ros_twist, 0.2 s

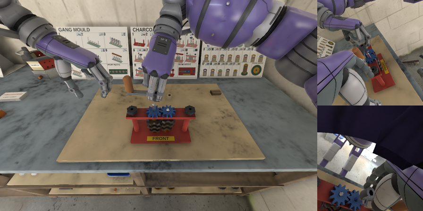R 434 5 208, 1 18 -98, -97 24 3, 15, tips 15 31 124, 24 61 125, 5 62 126, -10 43 56. L 429 183 214, -14 -2 -99, -11 99 -1, 49, tips 15 -15 124, 23 -79 125, 6 -79 125, -10 -41 66. Base. Head 0 45. Camera 186 1 407, 71 0 -71, 0 -100 0

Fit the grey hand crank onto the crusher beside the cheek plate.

right_twist: {linear: {x: -0.016, y: 0.033, z: -0.034}, angular: {x: 0.01, y: -0.01, z: 0.19}}
right_gripper: {position: 0.000}
right_thumb: {thumb_x: 0.000, thumb_y: 0.000, thumb_z: 0.000}
right_index: {index_x: 0.000, index_y: 0.000, index_z: 0.000}
right_middle: {middle_x: 0.000, middle_y: 0.000, middle_z: 0.000}
right_ring: {ring_x: 0.000, ring_y: 0.000, ring_z: 0.000}
left_twist: {linear: {x: -0.001, y: 0.146, z: 0.012}, angular: {x: -0.01, y: 0.12, z: 0.78}}
left_gripper: {position: 0.049}
left_thumb: {thumb_x: 0.000, thumb_y: 0.000, thumb_z: 0.000}
left_index: {index_x: 0.000, index_y: 0.000, index_z: 0.000}
left_middle: {middle_x: 0.000, middle_y: 0.000, middle_z: 0.000}
left_ring: {ring_x: 0.000, ring_y: 0.000, ring_z: 0.000}
cmd_vel: {linear: {x: 0.000, y: 0.000}, angular: {z: 0.00}}
head: {pan: 0.00, tilt: 0.00}
